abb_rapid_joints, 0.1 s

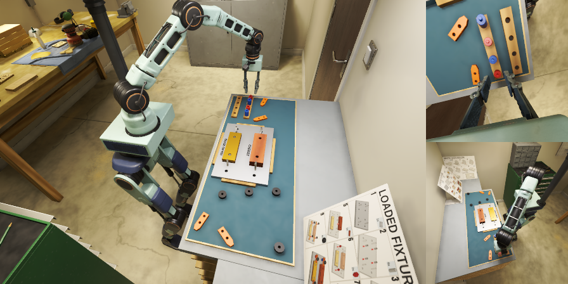R joints -51 49 -3 74 3 57 -43, 429 454 88, 0 0 -100, -100 0 0, 38. Torso joints 402. Base. Camera 549 -608 786, -23 66 -72, 96 25 -8
MoveAbsJ [-50.6,48.6,-3.2,74.4,2.9,57.1,-42.9], vmax, fine, tool0;
g_MoveTo 38.2;
Set_torso [402.5];
Set_base [0.0,0.0,0.0];

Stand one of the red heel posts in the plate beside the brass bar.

MoveAbsJ [-50.7,49.5,-3.1,74.2,2.9,56.4,-42.8], vmax, fine, tool0;
Set_base [0.0,0.1,0.0];
